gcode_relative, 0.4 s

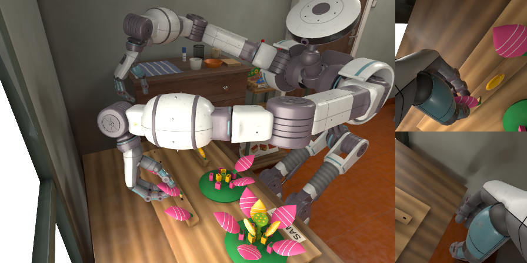R 803 -275 245, -34 1 -94, 94 -3 -34, 40, tips 21 28 153, 33 88 154, 9 88 155. L 849 142 101, -71 45 -54, -60 3 80, 9, tips 21 -41 154, 34 -70 154, 9 -71 154. Base. Camera 1037 692 633, -40 -76 -50, -89 46 2

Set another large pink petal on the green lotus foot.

T1 G91 G1 X0.0 Y0.0 Z0.0 A0.0 B0.0 C0.0 S39.9
T2 G91 G1 X-12.5 Y2.6 Z9.8 A0.2 B0.4 C3.0 S6.2
